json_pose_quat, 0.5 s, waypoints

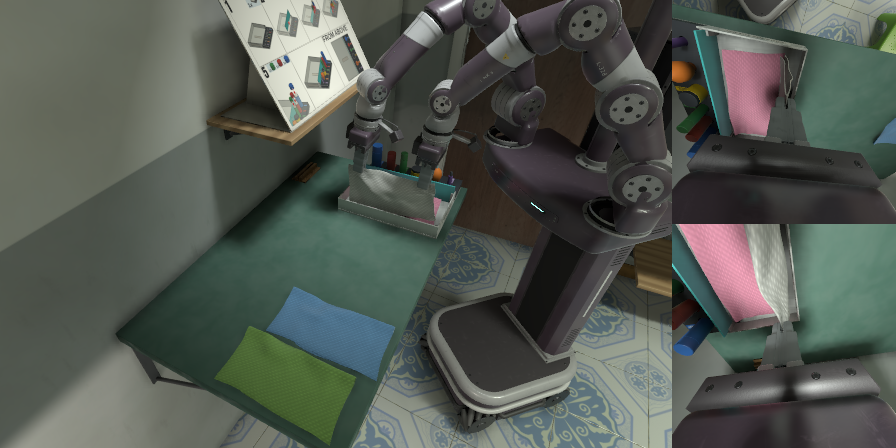R 494 -218 146, 10 -9 -99, 70 72 0, 2. L 364 -91 146, 6 -6 -100, 70 71 0, 2. Base. Camera 810 646 704, -21 -74 -64, -96 29 -1
{"right": {"position": [0.494, -0.218, 0.146], "rotation": [0.062, 0.377, 0.924, -0.024], "gripper": 0.002}, "left": {"position": [0.364, -0.091, 0.146], "rotation": [0.039, 0.377, 0.925, -0.018], "gripper": 0.002}, "base": [0.000, 0.000, 0.000]}

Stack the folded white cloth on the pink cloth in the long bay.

{"right": {"position": [0.484, -0.228, 0.123], "rotation": [0.068, 0.377, 0.924, -0.026], "gripper": 0.000}, "left": {"position": [0.356, -0.101, 0.124], "rotation": [0.039, 0.381, 0.924, -0.017], "gripper": 0.000}}
